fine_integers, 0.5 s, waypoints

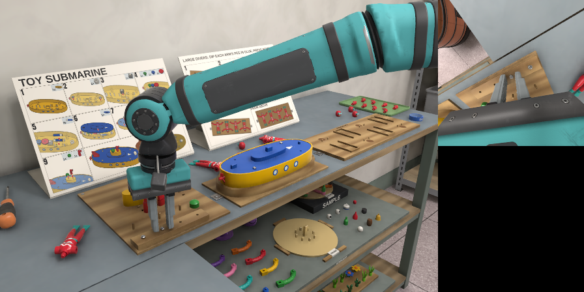R 708 255 28, -1 0 -100, 57 82 0, 19. Base. Camera 255 755 460, 50 -78 -38, -84 -54 -1
70798,25493,2810,-9399,-29922,26,1890,0,0,0

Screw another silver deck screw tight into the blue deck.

70775,25504,2555,-9413,-29968,-55,0,-9,8,0
